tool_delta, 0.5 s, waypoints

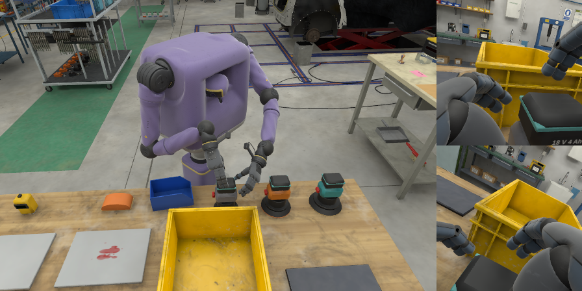R 9 761 793, 29 95 -11, 1 -12 -99, 83, tips 17 -11 104, 26 92 107, 7 92 107. L 75 815 799, -74 62 -26, -21 16 97, 83, tips 17 11 104, 26 -92 107, 7 -92 107. Camera 1828, -1 61 79, 100 1 0

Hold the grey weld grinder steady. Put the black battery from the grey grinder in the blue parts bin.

R496503550500500499500i500500500m500500500 L494505555501500499500
